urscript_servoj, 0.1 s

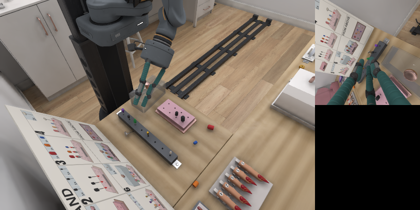R joints -35 50 33 142 -125 53 7, 463 -182 104, 14 -72 -68, -93 14 -34, 22. Torso joints 713. Base. Camera 805 -410 577, -46 42 -78, 71 70 -4
servoj([-0.6181, 0.8692, 0.5695, 2.4821, -2.1813, 0.9203, 0.1265])
rq_move(210)
set_torso([0.713])
set_base([0.000, 0.000, 0.0000])

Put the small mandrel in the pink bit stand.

servoj([-0.6921, 1.0561, 0.6347, 2.4334, -2.2486, 0.9100, 0.1315])
